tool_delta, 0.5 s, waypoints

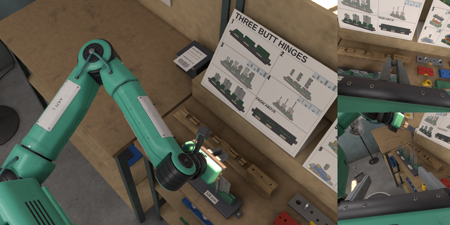R 116 912 172, -40 38 83, 91 5 42, 110. L 91 936 486, 57 64 52, 67 0 -74, 13. Base. Camera 1227, -4 83 56, 100 5 0

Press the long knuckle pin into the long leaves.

R500500500 L492500507500500500487 B500500500
